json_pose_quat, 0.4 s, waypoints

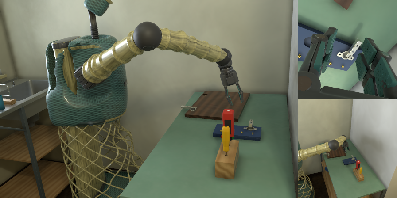R 827 -186 140, 26 -12 -96, 96 7 26, 45. Base. Camera 718 -1739 702, -21 92 -32, 98 18 -9
{"arm": {"position": [0.827, -0.186, 0.140], "rotation": [0.137, 0.681, 0.718, 0.049], "gripper": 0.045}, "base": [0.000, 0.000, 0.000]}

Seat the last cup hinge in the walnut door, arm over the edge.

{"arm": {"position": [0.892, -0.234, 0.105], "rotation": [0.132, 0.751, 0.629, -0.154]}, "base": [0.000, 0.000, 0.001]}
